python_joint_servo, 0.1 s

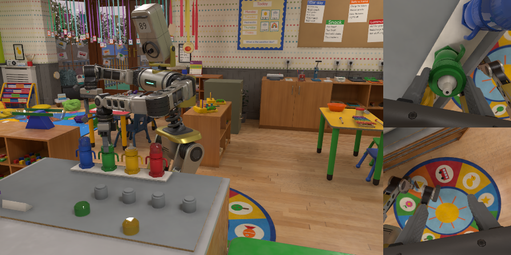R joints 96 57 -85 126 -81 96 39, 348 -200 222, 0 0 -100, 50 -86 0, 65. L joints 83 38 -90 110 -96 88 -140, 402 120 125, 0 0 -100, -53 -85 0, 54. Torso joints 421. Base. Camera 857 1361 571, -57 -77 -27, -80 59 0
right.servo_j([1.684, 0.993, -1.486, 2.191, -1.419, 1.678, 0.682])
right.gripper.move(0.065)
left.servo_j([1.457, 0.656, -1.573, 1.914, -1.675, 1.534, -2.443])
left.gripper.move(0.054)
torso.move(0.421)
base.move(0.000, 0.000, 0.000)

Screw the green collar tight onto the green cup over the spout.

left.servo_j([1.464, 0.653, -1.582, 1.914, -1.671, 1.530, -2.854])
left.gripper.move(0.048)
